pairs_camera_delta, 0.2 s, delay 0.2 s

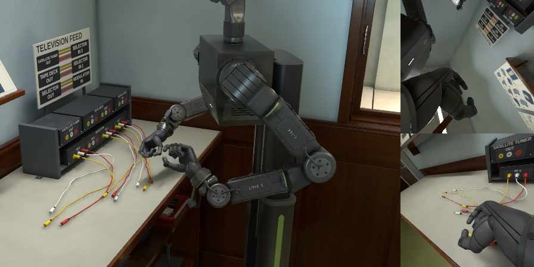R -177 87 1917, 8 83 -56, -97 19 14, 6, tips 15 26 90, 15 53 91, 5 36 62, -8 34 55, -18 33 50. L -108 56 1524, -88 -33 -35, 0 73 -69, 11, tips 14 -23 91, 14 -56 92, 6 -37 63, -8 -34 56, -18 -33 50. Base. Camera 892, 3 -93 -36

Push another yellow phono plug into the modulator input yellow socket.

R: position x=-12 y=+38 z=+34 rotation rx=+17.0 ry=-2.5 rz=+9.2 grip=+4 thumb thumb_x=+0 thumb_y=-2 thumb_z=+1 index index_x=+0 index_y=+3 index_z=+1 middle middle_x=+0 middle_y=+0 middle_z=+1 ring ring_x=+0 ring_y=+0 ring_z=+0 little little_x=+0 little_y=+0 little_z=+1 | L: position x=+0 y=+0 z=+0 rotation rx=+0.0 ry=+0.0 rz=+0.1 thumb thumb_x=+0 thumb_y=+1 thumb_z=+0 index index_x=+0 index_y=+0 index_z=+0 middle middle_x=+0 middle_y=+0 middle_z=+0 ring ring_x=+0 ring_y=+0 ring_z=-1 little little_x=+1 little_y=+0 little_z=-1
